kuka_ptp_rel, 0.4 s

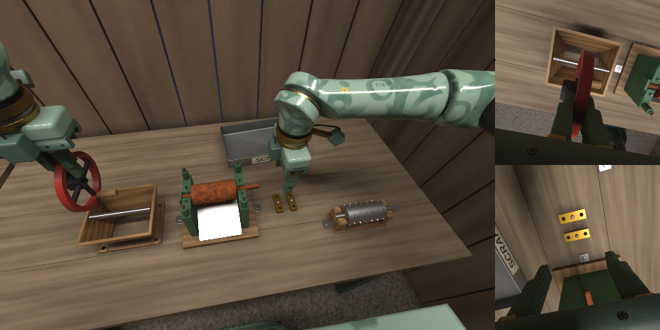R joints 93 38 -97 110 -127 98 133, 441 -143 154, 0 1 -100, -100 -1 0, 69. L joints 115 59 -102 117 134 -108 93, 425 270 267, 0 1 -100, 2 -100 -1, 12. Torso joints 327. Base. Head -8 51. Camera 146 -11 577, 62 -9 -78, -14 -99 0

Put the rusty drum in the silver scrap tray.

R: PTP_REL {A1 3.21, A2 -11.91, A3 2.97, A4 -4.79, A5 1.72, A6 5.39, A7 4.15}
R: GRIP(76.7)
L: PTP_REL {A1 0.04, A2 -0.06, A3 -0.01, A4 0.02, A5 0.03, A6 -0.01, A7 0.09}
L: GRIP(0.2)
